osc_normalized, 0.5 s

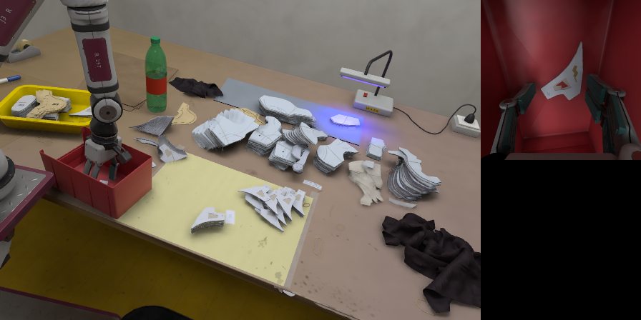R 477 -198 28, -8 13 -99, -95 30 12, 75. Camera -215 -628 737, 79 6 -61, 17 -98 12

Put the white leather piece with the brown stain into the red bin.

[-0.001, 0.003, 0.164, 0.000, 0.000, 0.000, -0.25]
